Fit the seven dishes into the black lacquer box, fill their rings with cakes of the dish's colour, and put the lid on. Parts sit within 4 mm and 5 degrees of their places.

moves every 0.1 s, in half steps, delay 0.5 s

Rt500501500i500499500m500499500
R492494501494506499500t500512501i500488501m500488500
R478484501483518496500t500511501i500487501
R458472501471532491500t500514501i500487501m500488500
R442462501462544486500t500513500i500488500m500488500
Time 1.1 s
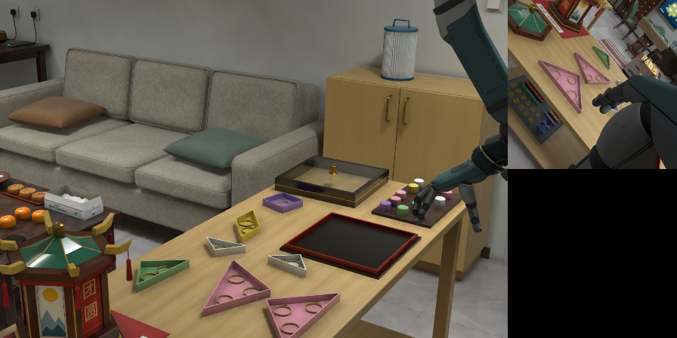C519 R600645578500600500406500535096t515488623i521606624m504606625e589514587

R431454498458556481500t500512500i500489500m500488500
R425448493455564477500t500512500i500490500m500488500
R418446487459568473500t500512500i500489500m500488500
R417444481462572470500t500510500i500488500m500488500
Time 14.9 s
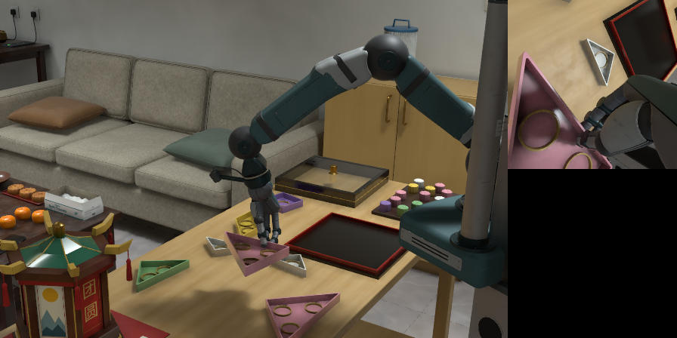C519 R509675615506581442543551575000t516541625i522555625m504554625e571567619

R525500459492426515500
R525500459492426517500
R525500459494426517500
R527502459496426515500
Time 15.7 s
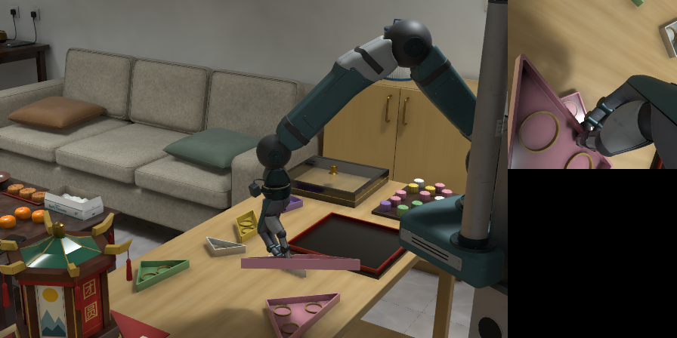C519 R520675596546577456450564559000t516541625i522555625m504554625e580559611

R534500460502426516500
R536500462504426516500
R538500463504426516500
R540500463506426515500
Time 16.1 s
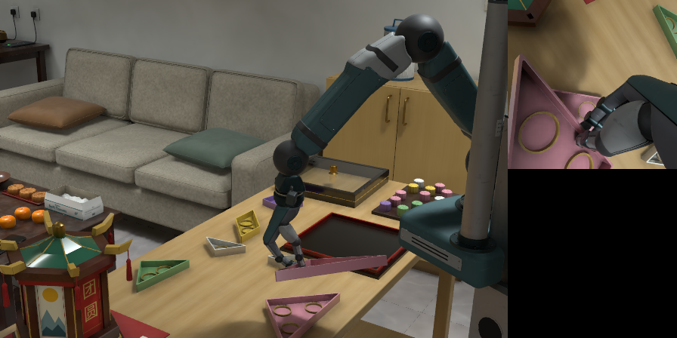C519 R526676589555582482421557522000t516541625i522555625m504554625e585555607

R540502465506426517500
R540502467508426517500
R541502469508428517500
R541500471508432517500
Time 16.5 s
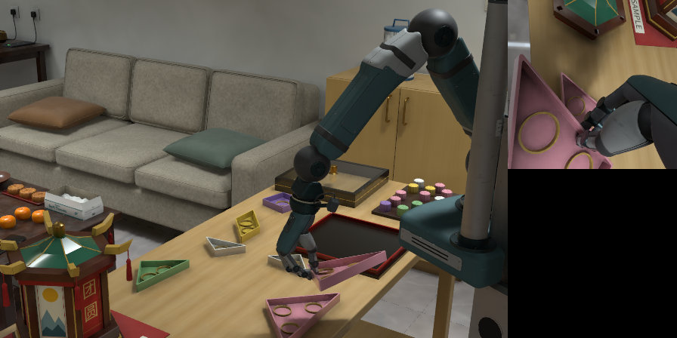C519 R533676582546588511415548478000t516541625i522555625m504554625e591552604

R537500476508440517500
R532502480508450513500
R524502485507460511500
R519502488505468509500
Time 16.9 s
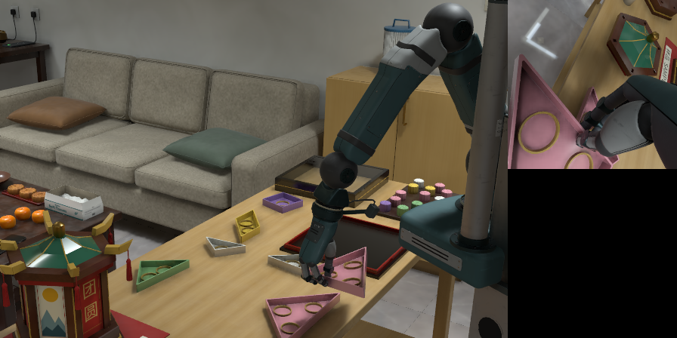C519 R540677577522591534432539439000t516541625i522555625m504554625e598549601

R513500494503480506500
hold
R500498500502500498500
hold
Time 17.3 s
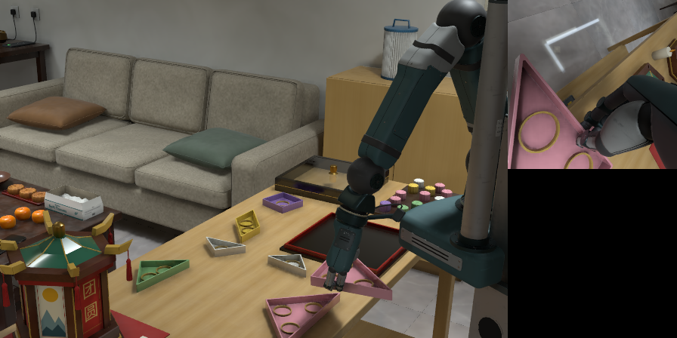C519 R546677572493590543459537417000t516541625i522555625m504554625e604547600

hold
hold
hold
hold
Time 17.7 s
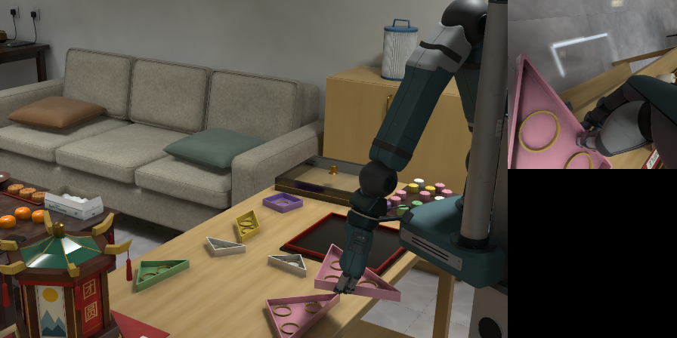C519 R549678571482589543471537412000t516541625i522555625m504554625e606546600

R498498504
hold
hold
hold
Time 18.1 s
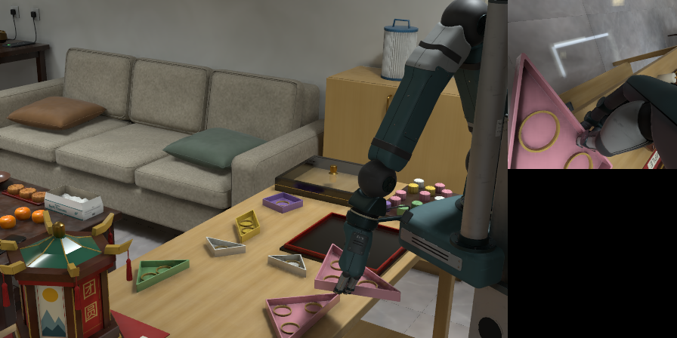C519 R549678571483589543471537412000t516541625i522555625m504554625e605546599

B500500498
B500500492
Rt500521491m500495497 B500500483
B500500473
B500500463
B500500454
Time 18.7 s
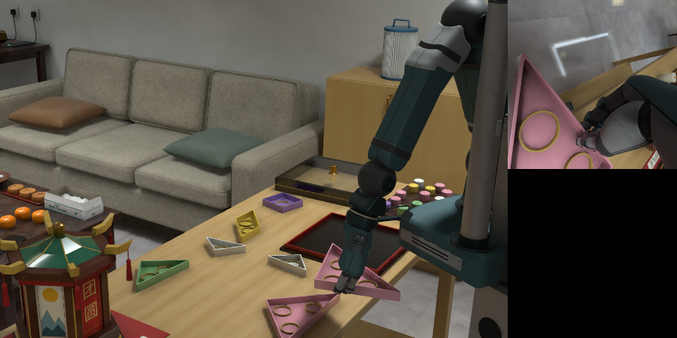C519 R549677571483589543470537412000t516541625i522555625m504554625e605546600

R500498504 B500500446
B500500440
B500500433
R498500504 B500500428
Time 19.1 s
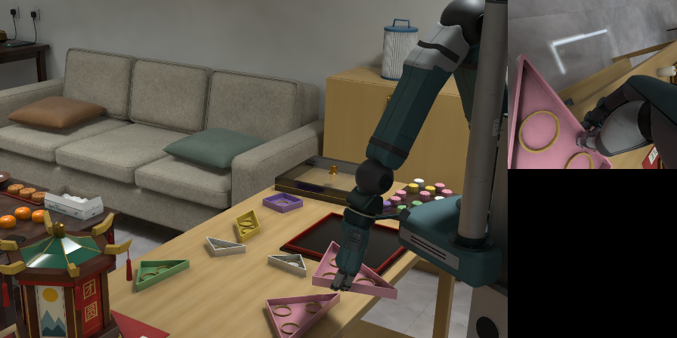C519 R547677575485589544467537413000t516541625i522555625m504554625e605546601

B500500423
B500500419
B500500415
B500500414
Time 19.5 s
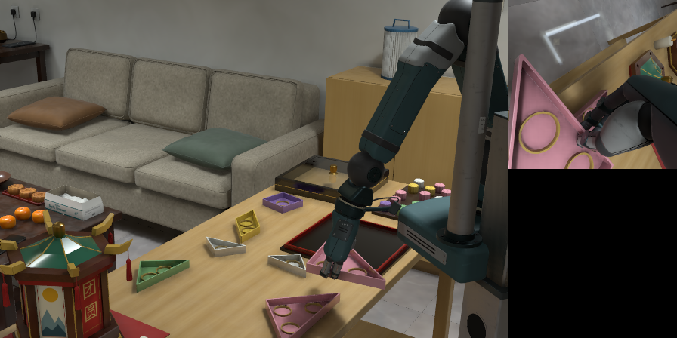C519 R544677589492589546454538419000t515541625i522555625m504554625e605546606

B500500414
B500500414
B500500415
B500500417
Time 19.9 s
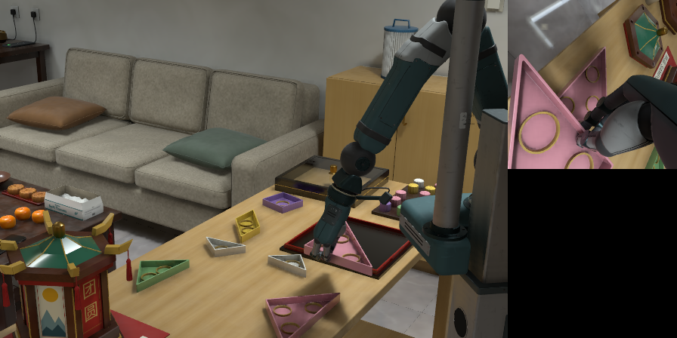C519 R543678610502588547438538431000t515541625i522555625m504554625e607546614

B500500421
B500500425
B500500431
R502498502502500500500 B500500437
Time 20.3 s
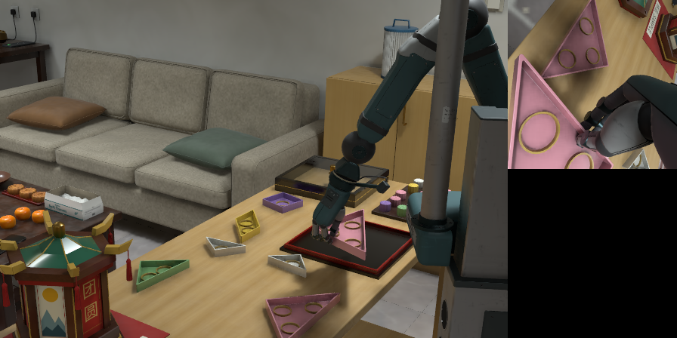C519 R548678634513588545423538448000t515541625i522555625m504554625e611546622

B500500445
B500500453
R500498502 B500500461
B500500469
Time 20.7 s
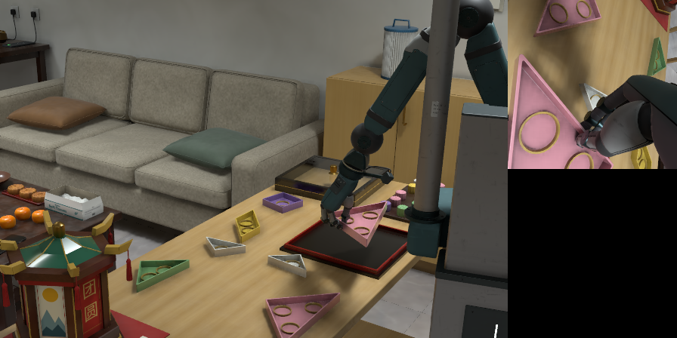C519 R558678654523589540413538467000t515541625i522555625m504554625e616546628

B500500479
B500500489
R500498500
hold
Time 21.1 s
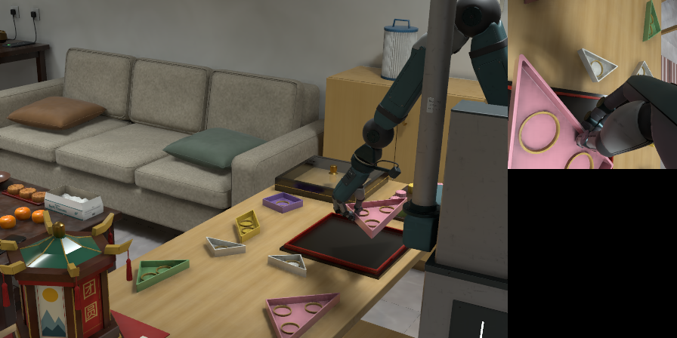C519 R567678667529589536409537482000t515541625i522555625m504554625e620546632

hold
hold
R502506500502496500500
R506514501504492500500
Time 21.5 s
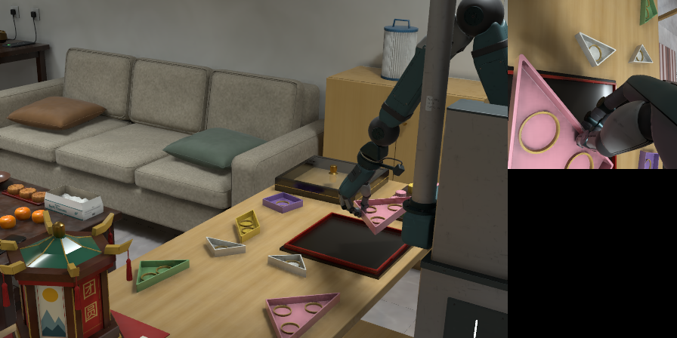C519 R572678672531589534408537488000t515541625i522555625m504554625e622546633

R506528503504492498500
R506540503
R504540502502498500500
R502530502
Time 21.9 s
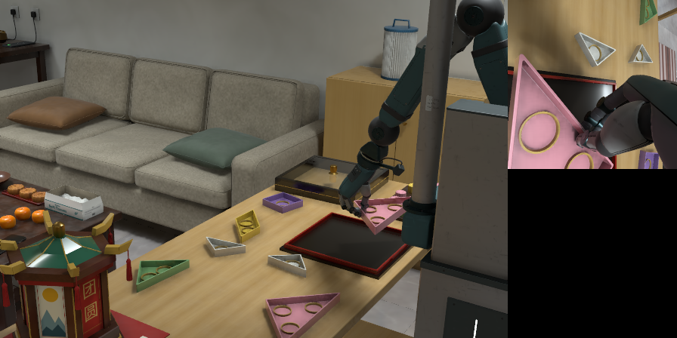C519 R571677672531589535408537488000t515541625i522555625m504554625e622546633

R502516502
hold
hold
R502498500
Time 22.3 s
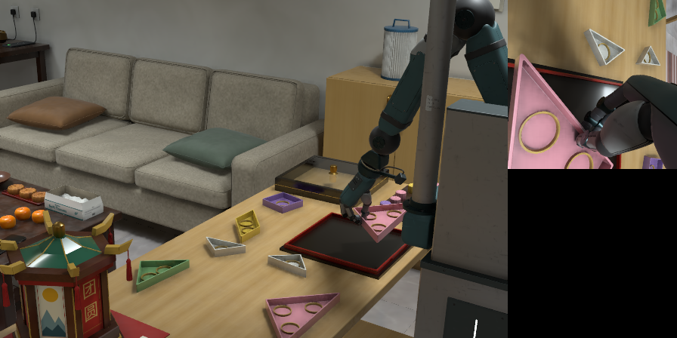C519 R572684672530588537409538484000t515541625i522555625m504554625e618548636

R502500500500500498500
R502510502
R502522504
R502534502500502500500
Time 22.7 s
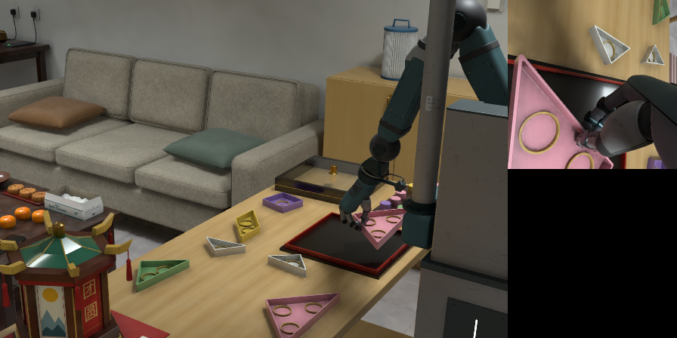C519 R572687672529588538409537484000t515541625i522555625m504554625e615550638

R502538502
R502540502
R502540502500502500500i498486494m501495498
R502536502
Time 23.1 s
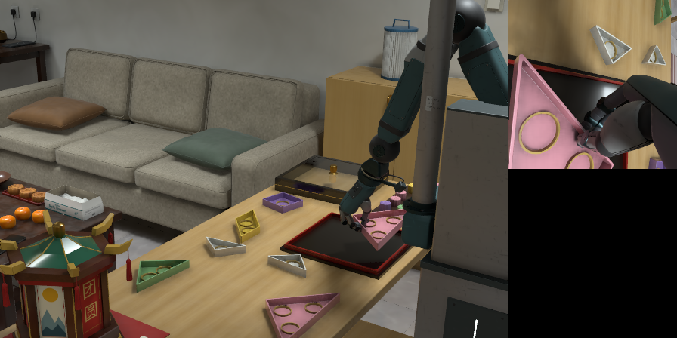C519 R572689672530588538409538484000t515541625i522555625m504554625e614551638

R502528502
R504520500
R506514499
R506508499
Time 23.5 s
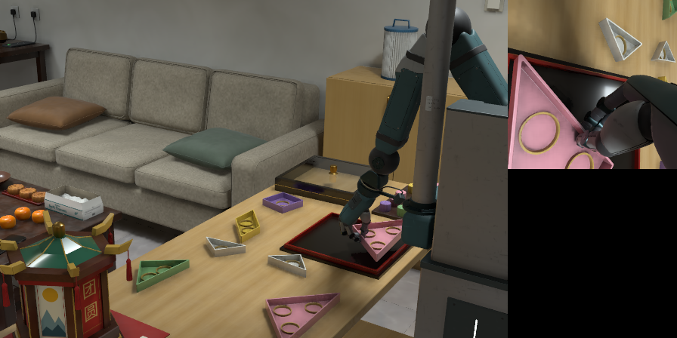C519 R572697672530588537409537485000t515541625i522555625m504554625e608555643

hold
hold
Rt501516494i500489496m500496499
R502500502t500505499i500496499m500499500
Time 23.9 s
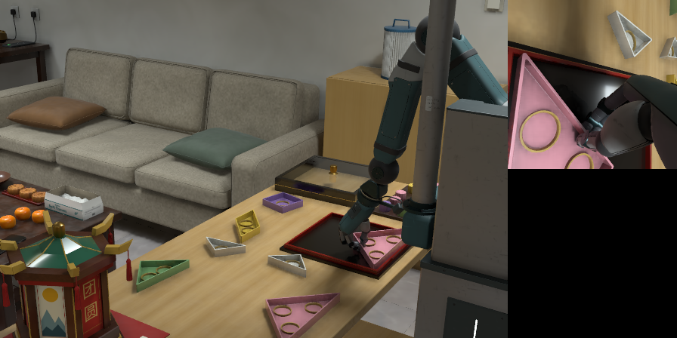C519 R573703672530588537408537486000t515541625i520555625m505554625e604560646

Rt500499500i500501500m500501500
Rt500497500i499503500m500503500
Rt500496500i499505500m500506500
Rt500493499i500507500m500507500
Ri501508500m500504500
